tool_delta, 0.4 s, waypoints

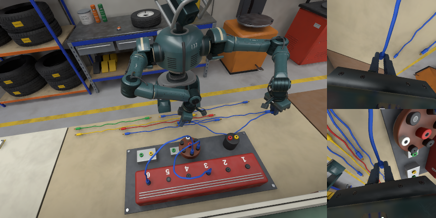R 50 714 487, -28 96 -8, -4 -9 -100, 14. L 559 668 507, 33 94 0, -27 10 96, 14. Base. Camera 832, -6 76 64, 100 8 0

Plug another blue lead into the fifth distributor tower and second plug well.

R472537459500543516486 L613430438500546483486
